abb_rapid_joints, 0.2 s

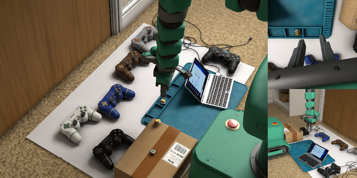R joints -4 31 16 19 -163 -3 121, 494 -135 161, 1 -1 -100, -24 97 -1, 30. Torso joints 14. Camera -20 846 1354, 38 -57 -73, -83 -55 -1
MoveAbsJ [-4.5,31.5,16.3,19.4,-163.1,-2.7,121.2], vmax, fine, tool0;
g_MoveTo 30.5;
Set_torso [13.7];

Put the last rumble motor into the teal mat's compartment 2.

MoveAbsJ [-13.9,31.2,22.2,19.5,-166.2,-3.2,118.9], vmax, fine, tool0;
Set_torso [12.6];
